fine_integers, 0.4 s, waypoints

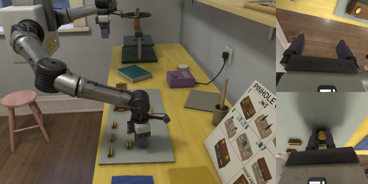R 543 -594 29, 0 0 -100, 21 -98 0, 22. L 395 -10 322, 0 0 -100, 0 -100 0, 94. Base. Camera 507 -1302 607, 4 89 -46, 100 -6 -3
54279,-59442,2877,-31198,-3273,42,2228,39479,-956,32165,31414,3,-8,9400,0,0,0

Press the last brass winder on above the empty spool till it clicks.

54253,-59362,4657,-31202,-3271,45,115,39451,-948,32162,31413,3,-8,9400,11,0,0
